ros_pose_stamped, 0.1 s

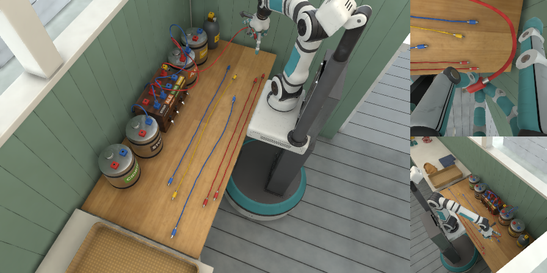R 304 -319 333, 14 -18 -97, -77 -64 1, 13, tips 0 -14 145, 97 -32 142, 7 13 145, -6 13 146, -112 -36 129. Base. Camera 66 958 1395, 20 -47 -86, -92 -38 0
pose: {position: {x: 0.3044, y: -0.3185, z: 0.3325}, orientation: {x: 0.900, y: -0.421, z: 0.102, w: 0.051}}
gripper: {position: 0.0128}
thumb: {thumb_x: 0.0000, thumb_y: -0.0139, thumb_z: 0.1451}
index: {index_x: 0.0966, index_y: -0.0318, index_z: 0.1421}
middle: {middle_x: 0.0073, middle_y: 0.0130, middle_z: 0.1448}
ring: {ring_x: -0.0065, ring_y: 0.0129, ring_z: 0.1458}
little: {little_x: -0.1119, little_y: -0.0362, little_z: 0.1293}
base: {forward: 0.0000, left: 0.0000, turn_left: 0.000}

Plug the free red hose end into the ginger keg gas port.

pose: {position: {x: 0.3030, y: -0.3228, z: 0.3387}, orientation: {x: 0.888, y: -0.443, z: 0.109, w: 0.053}}
gripper: {position: 0.0205}
thumb: {thumb_x: 0.0000, thumb_y: 0.0195, thumb_z: 0.1169}
index: {index_x: 0.0998, index_y: -0.0329, index_z: 0.1398}
middle: {middle_x: -0.0096, middle_y: -0.0135, middle_z: 0.1217}
ring: {ring_x: 0.0115, ring_y: -0.0151, ring_z: 0.1205}
little: {little_x: -0.1120, little_y: -0.0367, little_z: 0.1287}
base: {forward: 0.0000, left: -0.0002, turn_left: 0.000}
